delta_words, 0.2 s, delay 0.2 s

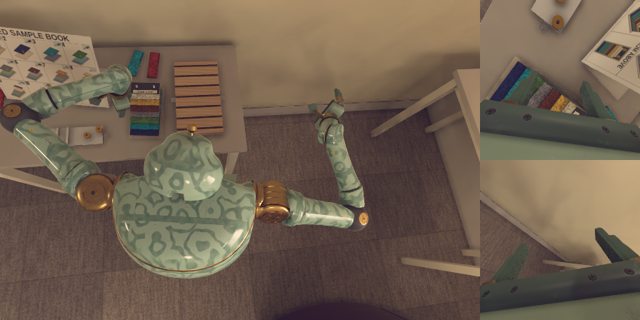R 436 897 485, 25 53 81, 32 -84 44, 110. L -389 985 478, -33 95 -1, -45 -15 88, 70. Base. Camera 1102, 10 96 26, 100 -10 0

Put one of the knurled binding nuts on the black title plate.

R right 0 L right 1 B494576522
